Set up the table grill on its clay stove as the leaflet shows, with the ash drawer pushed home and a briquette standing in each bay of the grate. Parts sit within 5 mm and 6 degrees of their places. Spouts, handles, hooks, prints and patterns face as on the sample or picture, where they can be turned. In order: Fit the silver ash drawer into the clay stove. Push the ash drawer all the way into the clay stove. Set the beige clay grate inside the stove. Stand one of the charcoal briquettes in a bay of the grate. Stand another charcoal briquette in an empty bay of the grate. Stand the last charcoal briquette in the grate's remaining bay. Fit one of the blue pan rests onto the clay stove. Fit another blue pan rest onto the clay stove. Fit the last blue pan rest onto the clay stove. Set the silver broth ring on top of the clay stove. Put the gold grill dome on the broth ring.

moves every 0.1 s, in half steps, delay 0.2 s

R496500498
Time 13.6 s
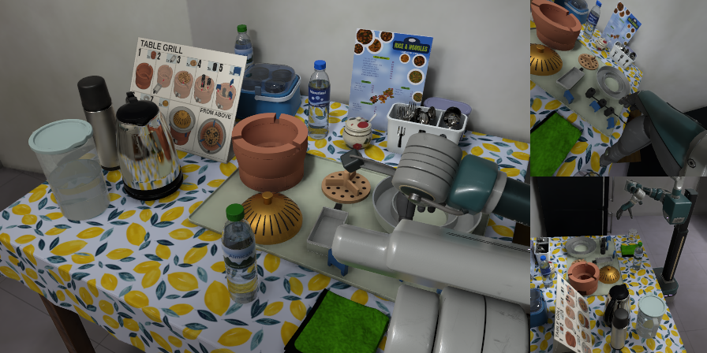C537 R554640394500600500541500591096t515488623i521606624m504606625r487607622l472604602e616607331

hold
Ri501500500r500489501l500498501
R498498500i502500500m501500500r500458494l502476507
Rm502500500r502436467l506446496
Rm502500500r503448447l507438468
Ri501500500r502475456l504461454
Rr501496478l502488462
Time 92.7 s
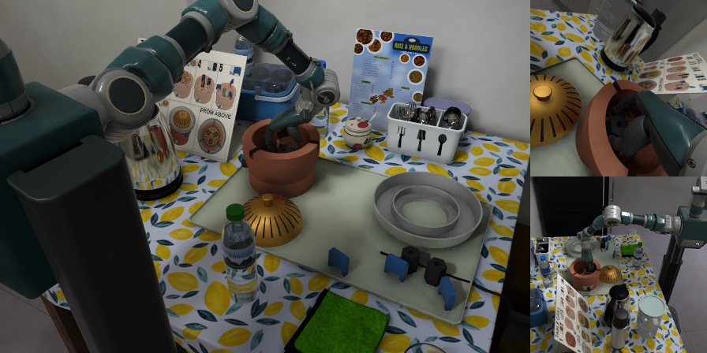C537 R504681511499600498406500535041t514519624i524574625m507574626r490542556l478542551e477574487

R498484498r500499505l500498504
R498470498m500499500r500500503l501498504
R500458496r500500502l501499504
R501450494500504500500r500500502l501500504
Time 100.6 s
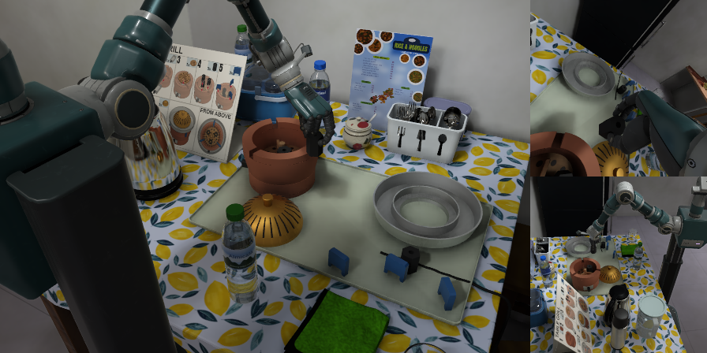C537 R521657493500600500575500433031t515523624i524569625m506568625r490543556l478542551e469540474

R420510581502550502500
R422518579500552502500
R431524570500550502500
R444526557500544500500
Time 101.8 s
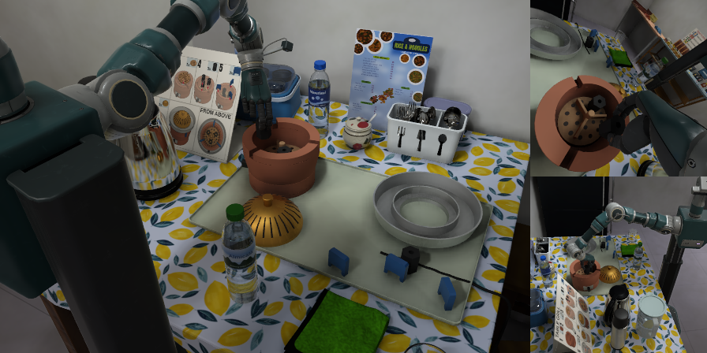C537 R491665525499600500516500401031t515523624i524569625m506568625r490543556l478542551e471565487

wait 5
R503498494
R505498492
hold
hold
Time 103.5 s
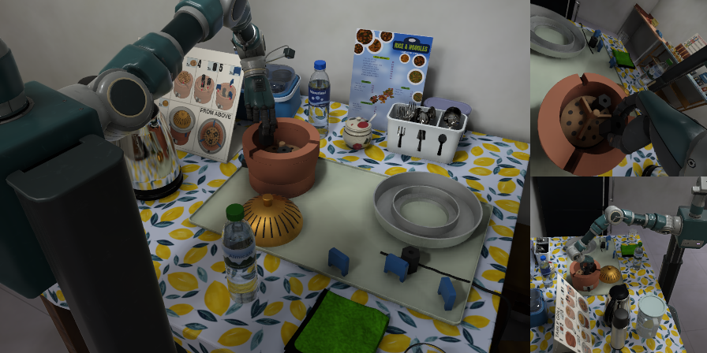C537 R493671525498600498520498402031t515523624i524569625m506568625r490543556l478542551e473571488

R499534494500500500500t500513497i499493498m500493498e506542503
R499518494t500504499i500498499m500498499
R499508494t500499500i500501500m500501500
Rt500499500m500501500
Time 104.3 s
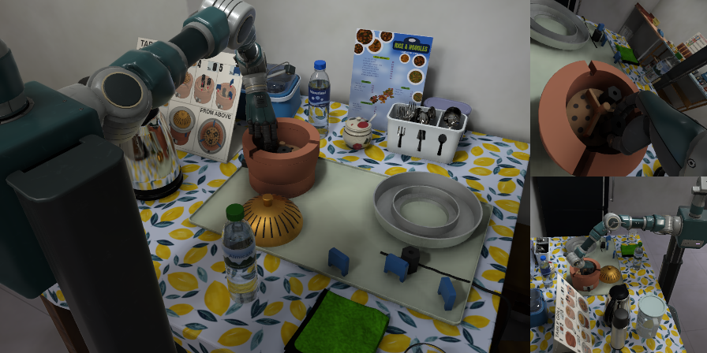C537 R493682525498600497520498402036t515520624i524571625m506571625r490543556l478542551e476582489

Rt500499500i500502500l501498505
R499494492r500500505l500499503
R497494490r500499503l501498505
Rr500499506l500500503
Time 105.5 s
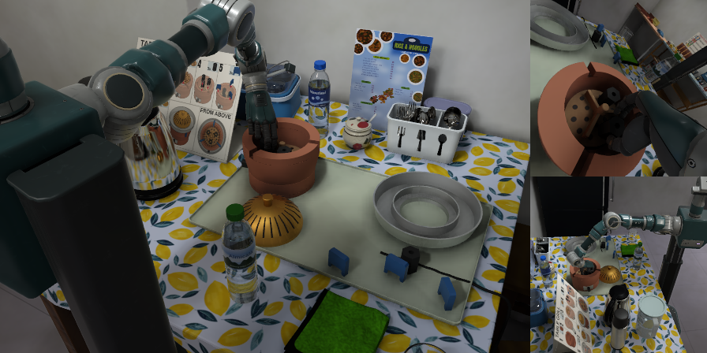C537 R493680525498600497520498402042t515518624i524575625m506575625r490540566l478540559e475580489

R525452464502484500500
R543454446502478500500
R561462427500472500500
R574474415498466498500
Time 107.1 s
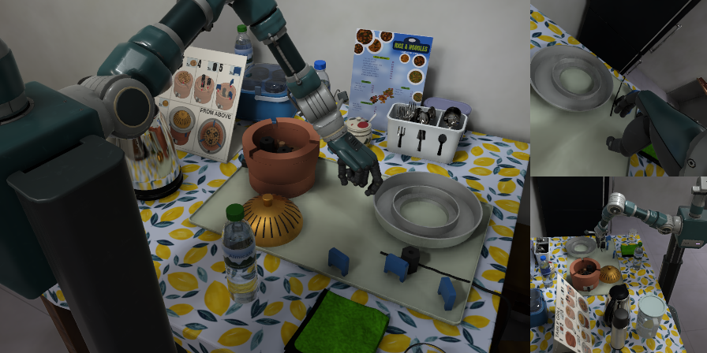C537 R548676463499600499586500449046t515516624i524578625m506578625r490540566l478539560e478558480

R577538413502466498500
R572538416502468498500
R561540427500470498500
R547534444500476498500
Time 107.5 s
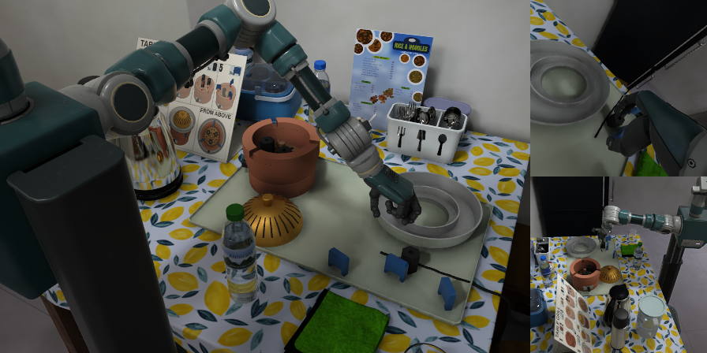C537 R564684444499600499596501472047t515516624i524578625m506578625r490540566l478539560e486579482

R531524465502484498500
R516518481502492498500
R503518492
R498516500
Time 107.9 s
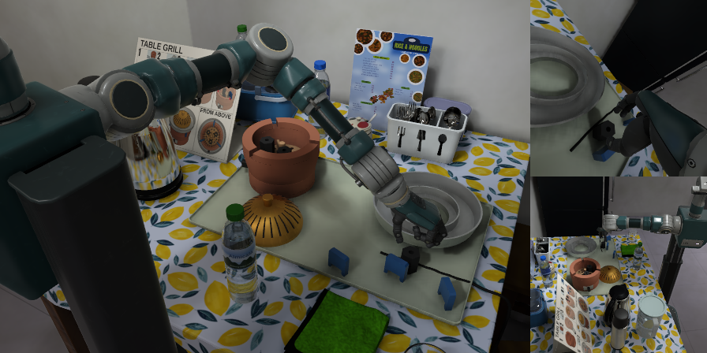C537 R574690433499600500599501487047t515516624i524578625m506578625r490540566l478539560e494597476

R496510502
hold
hold
hold
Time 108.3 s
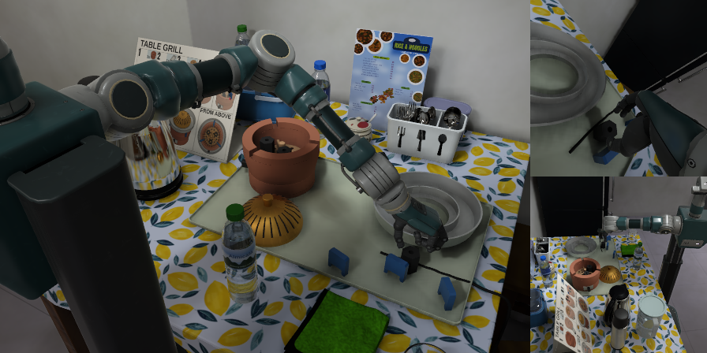C537 R574693433500600500599500488047t515516624i524578625m506578625r490540566l478539560e495600474

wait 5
R496500504
R495502506
hold
hold
R496498500
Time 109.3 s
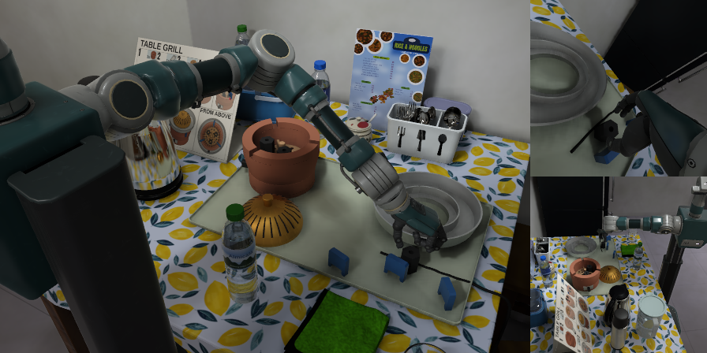C537 R574694434500600500599500487047t515516624i524578625m506578625r490540566l478539560e495599474

hold
R496500500
R494506499
R490516497
R490526497
R492528497500502500500t500505500i500496500m500495500
R496522500i500495500
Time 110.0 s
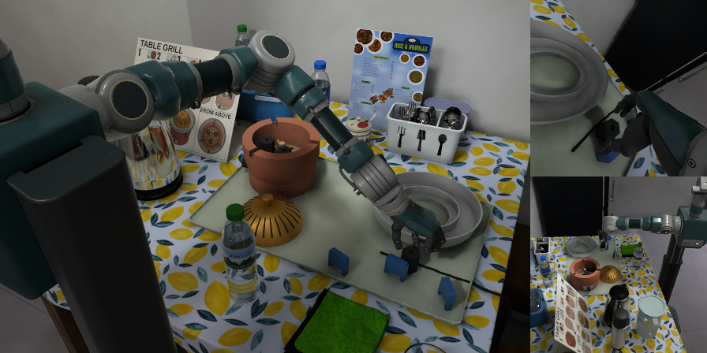C537 R573695434500600500599500488047t515516624i524578625m506578625r490540566l478539560e495600474

R496514500500500500500t500505500i500495500m500495500
Rt500504500i500495500m500495500
Ri500495500m500495500
Rt500503500i500495500m500495500
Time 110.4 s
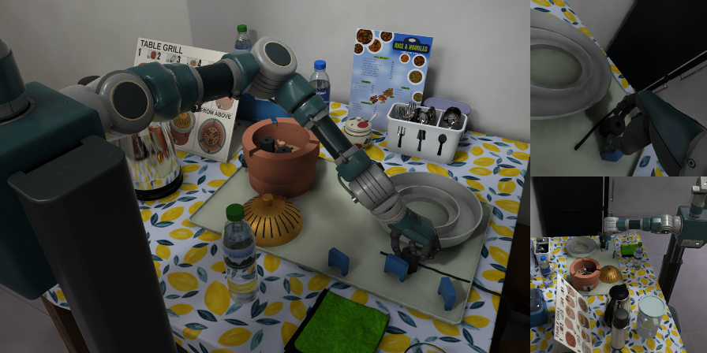C537 R572701433499600500599500487037t515521624i524573625m506573625r490540566l478539560e495603473

Rt500501500i500499500m500499500
R498496500t501509498i499498499m500497498r500500498l501500498
R498490500t501516496i499495498m500494497r500500497
R496480504500496500500t501517496i499493498m500493497l501501497
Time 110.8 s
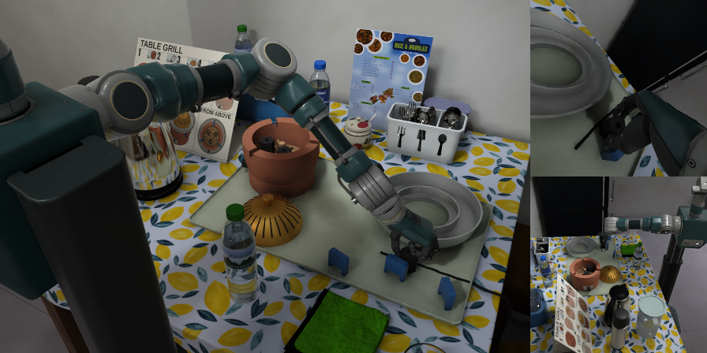C537 R572701433499600500599500487034t515521624i524570626m506570626r490540566l478539560e495603473

R489466513500486500500i499491498m500492497r500500497
R480456524500472500500r500500497l501500497
R470448541500458500500m500492498r500500497l500500498
R463446555500446500500i499492499r500500497l500500498
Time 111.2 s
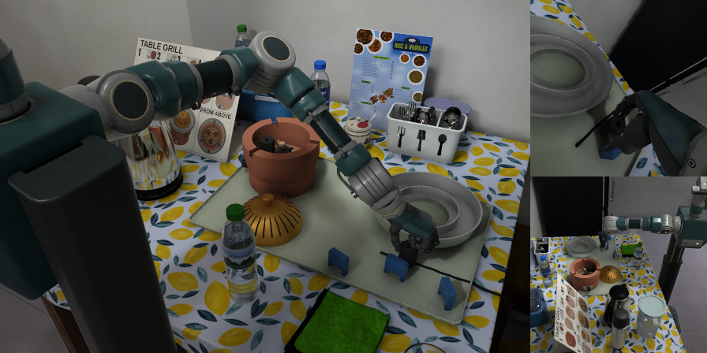C537 R571696435499600500600501494031t515524624i524570625m506570625r490540563l479540557e495600474

R453448568500436500500r500500497l500500498
R449452575500432500500
R444454579500430502500t501516496r500501497l500501498
R442456579500430502500
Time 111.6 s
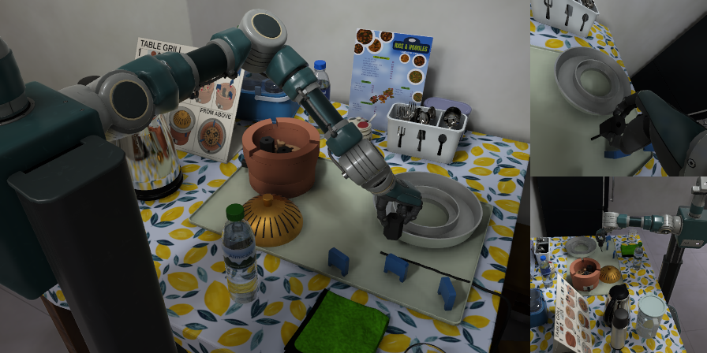C537 R563685448500600499593500536031t515523624i523570625m506570625r490540559l479540554e491591478

R442456581502430500500e481450508
R442458583502430500500r500501499l500501499e481450506
R442458583500430502500e477454508
R442458583500430502500
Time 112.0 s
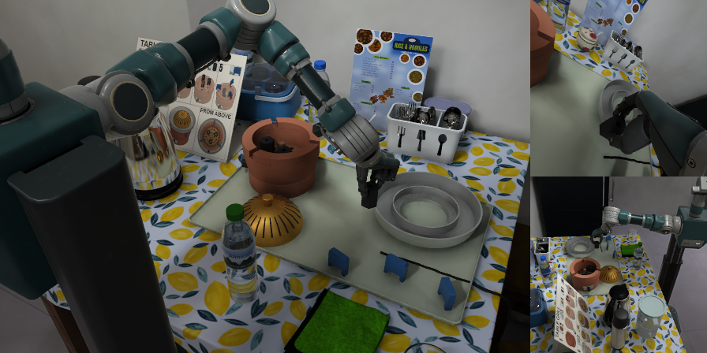C537 R552675466500600500563500578031t515523624i523570626m506570625r490541557l478541552e486580481

R442460583500430502500r499501499
R442460583500430502500
R442462583500430500500
R442464583500432500500
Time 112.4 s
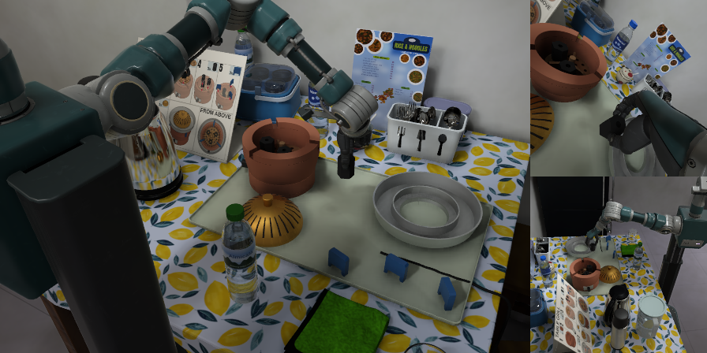C537 R540667484500600500516501599031t515523624i523570626m506570625r490542556l478541551e481570483

R442470583500432502500
R442476581500430502500
R444486579502430500500
R446492579502432500500
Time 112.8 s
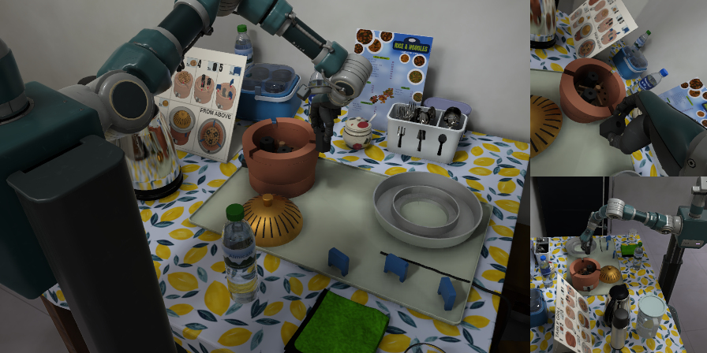C537 R527660502500600499464501593031t515523624i523570626m506570625r490542556l478541551e475563484

R447502575500432502500
R451510568500436500500
R458516556500442500500
R468516543502452500500
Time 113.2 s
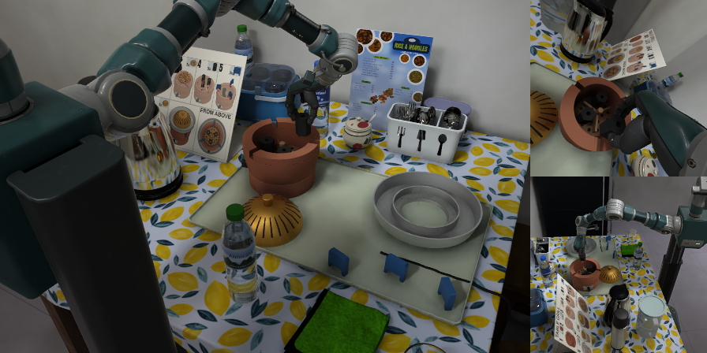C537 R516659519499600499422500563031t515523624i523570626m506570625r490542556l478541551e474564485

R479512528502468502500
R489510513500482502500
R494512503
R496512498
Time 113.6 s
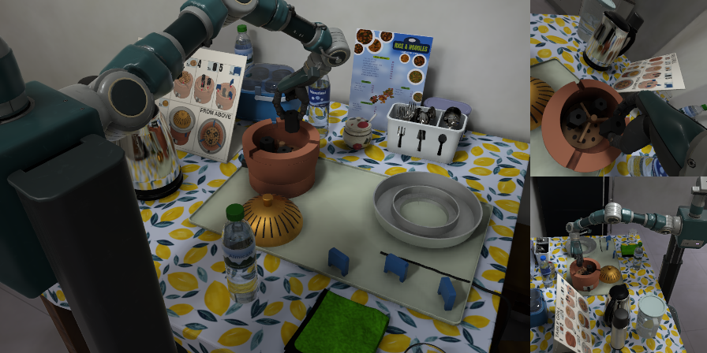C537 R510663528499600499407500536031t515523624i523570626m506570625r490542556l478541551e477570486

R498508498502500500500
R498504496
hold
hold
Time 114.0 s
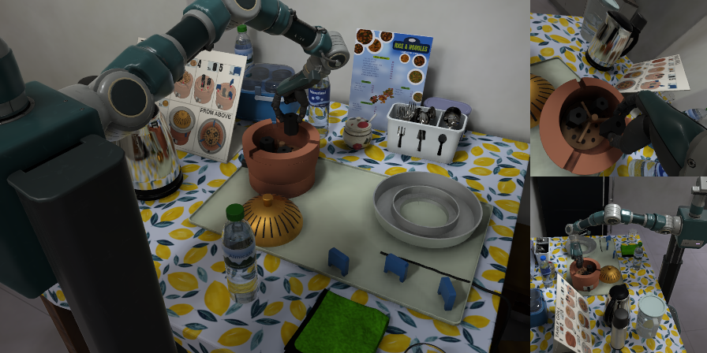C537 R510665529499600500406499534031t515523624i523570626m506570625r490542556l478541551e478573486

R498498498
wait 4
R500498496
R501498494
hold
hold
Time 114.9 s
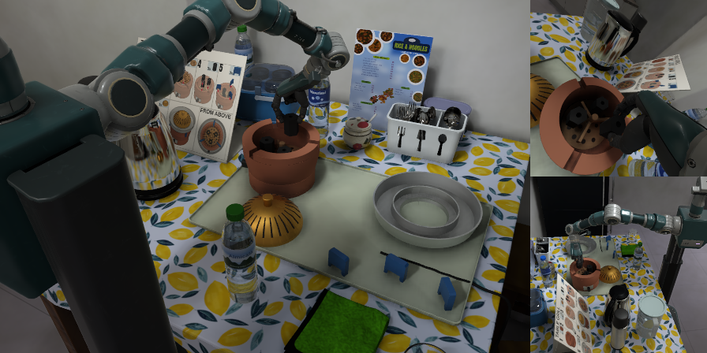C537 R510665528499600500406499534031t515523624i523570626m506570625r490542556l478541551e478573486

R500500498
R502506498498500502500
R502520498
R502534498500500502500
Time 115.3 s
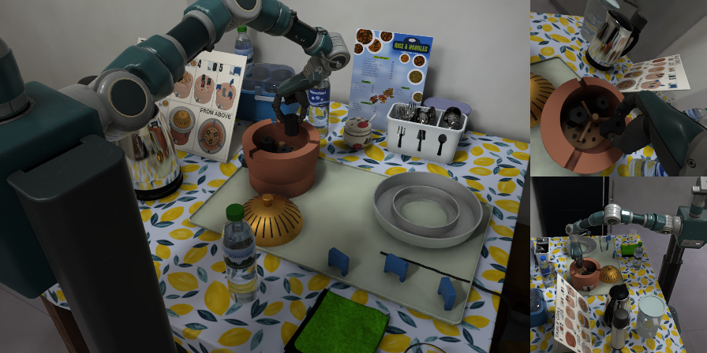C537 R510666528499600500406499534031t515523624i523570626m506570625r490542556l478541551e478573486

R502546498500500502500
R500552498
R500546496
R498534496t502512497i500494498m499494498r500501500
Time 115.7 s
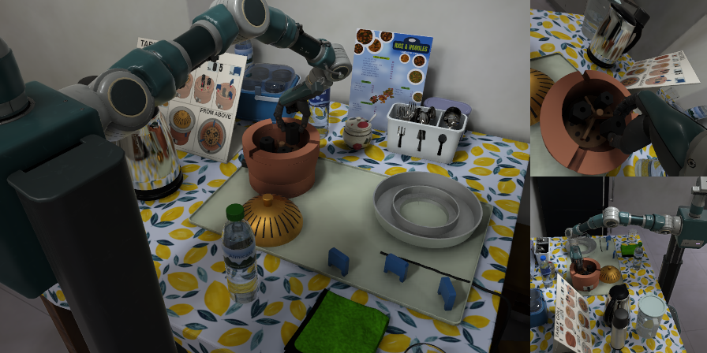C537 R511674529497600498406498534031t515523624i523570626m506570625r490542556l478541551e482580484

R496520498t501504499i500498499m500498499
R496510498t500499500i500501500m500501500r500499500
Ri500501500m500502500r500499500
Rt499498500i500502500m500502500
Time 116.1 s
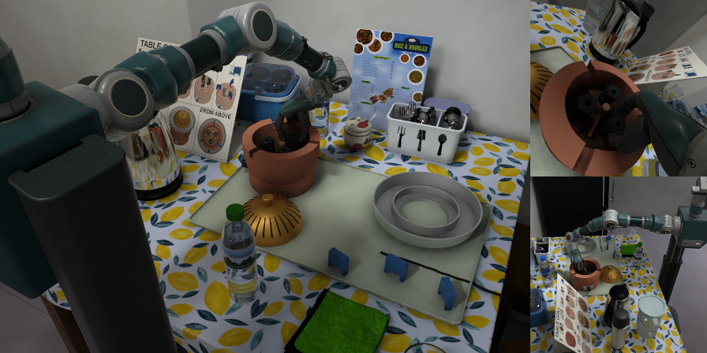C537 R511681529497600498406498534032t516523624i524570625m506570625r490543556l478541551e486586483

Rt500498500i500503500m500502500
Rt500496500i500503500m500503500
hold
R498498496t499496500
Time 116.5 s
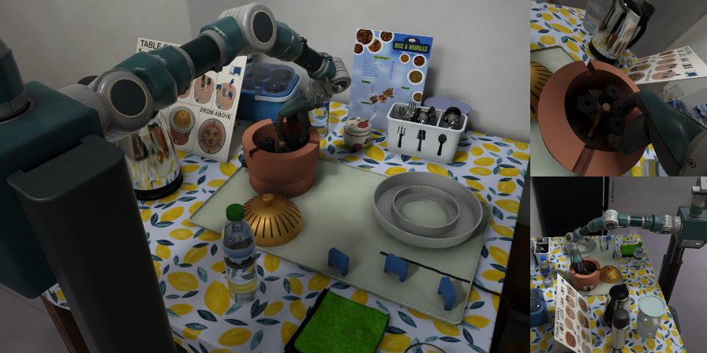C537 R511682529497600498406498534036t515521624i524573625m506573625r490542556l478541551e486586483

R500492496t499496500
R501482494t499496500
R501466494t499495500
R501454492500502500500t499500501i500497500m500497500r500499510l501498508
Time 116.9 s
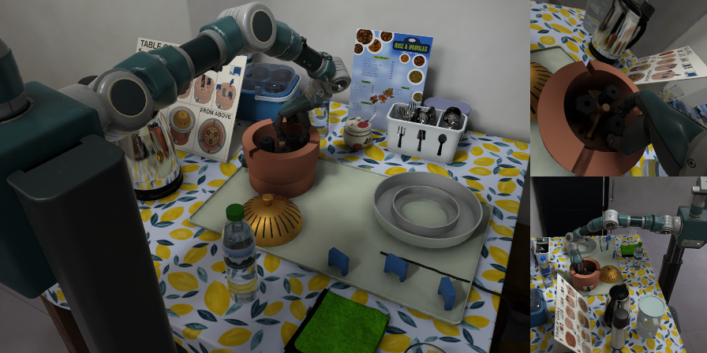C537 R511681529497600498406498534039t516520624i524574625m506575625r490542556l478541551e486586483

R506448482500512500500t500504501i500495500m500495500
R515450467500524500500i500495500m500495500r500499508
R529460445500538500500t500505500i500496500m500496500
R543472426500552500500i500499500m500499500
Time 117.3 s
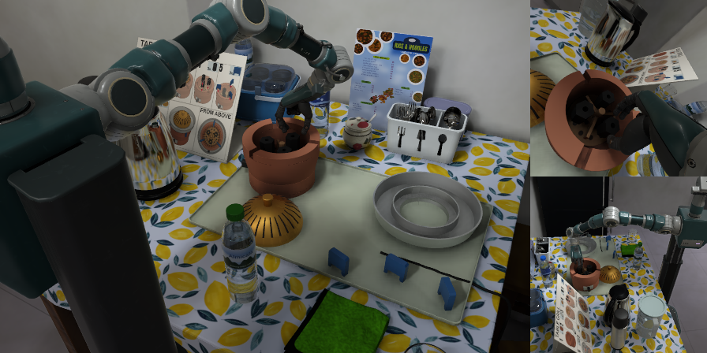C537 R513672526497600499408498540036t515520625i524571625m506571625r490540565l479539558e482579485

R555486411500560500500t500508498i499496499m500496499r500500499l500500499
R560496401500564500500t500501500i500499500m500499500r500501500l500499500
R564506398500564500500t500506499i500497499m500497499r500500499l500500499
R564510398498564500500t500498501i500501501m500501501r500500501l500500501
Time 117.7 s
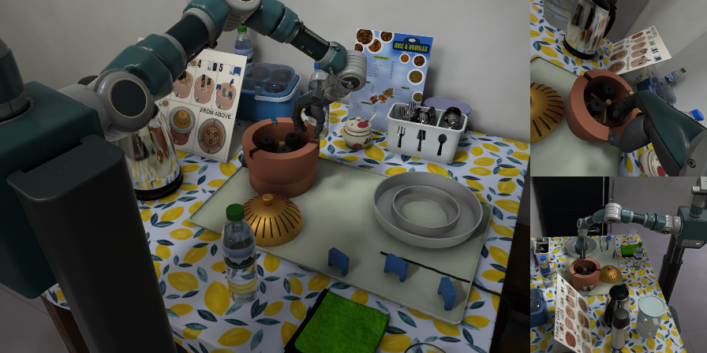C537 R523667510497600500431498573026t515527624i523567625m506568625r490540566l479539559e479571485

R564514398498564500500
R562516397498562498500
R562520397500562498500m500501500
R562520397500562498500
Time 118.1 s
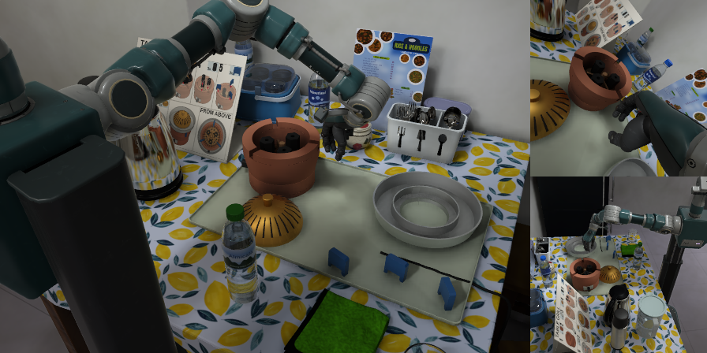C537 R537669488497600501473499596027t515526624i523568626m506568626r490540566l478539560e483575483

R562522397498562500500
R562520399498564500500
R562520399498564498500
R560522401498562498500
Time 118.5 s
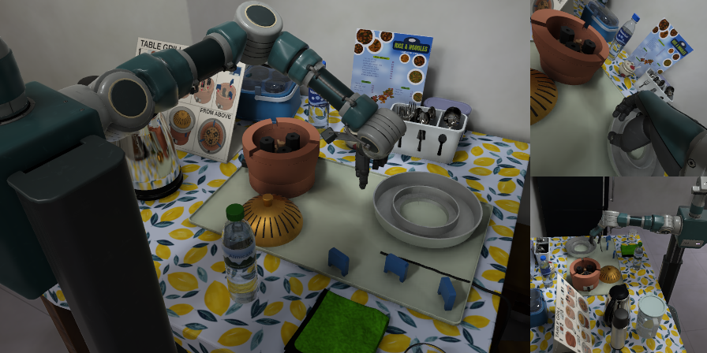C537 R551674466497600501520500598028t515526625i523568626m506568625r490540566l478539560e490587480

R560522399498562498500
R560522401498564500500
R562522401498564500500
R561524403498564498500
